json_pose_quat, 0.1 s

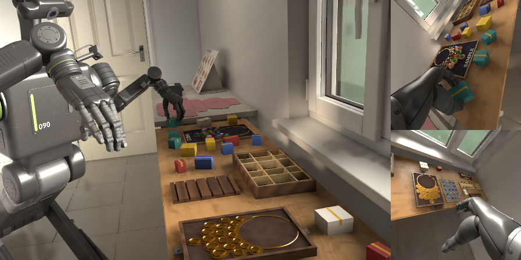R 484 -130 258, 0 0 -100, 100 0 0, 96, tips 15 -12 123, 21 106 124, 4 106 125, -13 107 122, -28 104 102. L -19 650 62, 0 0 -100, -100 -7 0, 41, tips 15 -19 124, 24 -75 125, 6 -75 125, -10 -40 61, -21 -40 55. Base. Camera 1087 -567 466, -60 75 -28, 79 61 -8
{"right": {"position": [0.484, -0.130, 0.258], "rotation": [0.000, 0.707, 0.707, -0.002], "gripper": 0.096, "thumb": [0.015, -0.012, 0.123], "index": [0.021, 0.106, 0.124], "middle": [0.004, 0.106, 0.125], "ring": [-0.013, 0.107, 0.122], "little": [-0.028, 0.104, 0.102]}, "left": {"position": [-0.019, 0.650, 0.062], "rotation": [0.001, -0.732, 0.682, -0.001], "gripper": 0.041, "thumb": [0.015, -0.019, 0.124], "index": [0.024, -0.075, 0.125], "middle": [0.006, -0.075, 0.125], "ring": [-0.010, -0.040, 0.061], "little": [-0.021, -0.040, 0.055]}, "base": [0.000, 0.000, 0.000]}

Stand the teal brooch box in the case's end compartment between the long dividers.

{"left": {"position": [0.017, 0.637, 0.100], "rotation": [0.001, -0.711, 0.704, -0.002], "gripper": 0.026, "thumb": [0.016, -0.028, 0.123], "index": [0.023, -0.069, 0.124], "middle": [0.006, -0.071, 0.124], "ring": [-0.010, -0.040, 0.058], "little": [-0.021, -0.040, 0.054]}}
